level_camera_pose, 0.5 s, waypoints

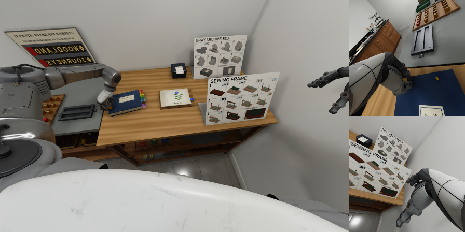R 529 312 282, 0 100 0, 16 0 99, 104, tips 9 -10 133, 25 112 135, 7 113 135, -11 113 131. L -439 633 479, 0 100 0, 75 0 66, 7, tips 17 -40 132, 24 -55 132, 7 -70 135, -11 -44 65. Base. Head 9 57. Camera 1565, 0 84 54, 100 0 0
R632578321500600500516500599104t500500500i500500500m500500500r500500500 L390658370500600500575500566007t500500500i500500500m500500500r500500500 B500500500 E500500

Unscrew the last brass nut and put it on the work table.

L390658370500600500483500599000t499503502i502491504m499504501r500500503
